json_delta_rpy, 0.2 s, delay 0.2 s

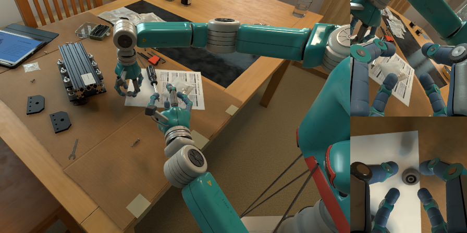R 603 -438 27, 0 0 -100, 61 -79 0, 38, tips 0 -25 123, 26 0 123, 0 26 123, -26 0 123. L 478 -254 172, 14 -99 0, -4 -1 100, 45, tips 0 29 123, 29 0 123, 0 -29 123, -29 0 123. Camera 510 206 602, -8 -67 -74, -100 4 7

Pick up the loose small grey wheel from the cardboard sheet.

{"right": {"position": {"x": 1.0, "y": -2.9, "z": -6.2}}}
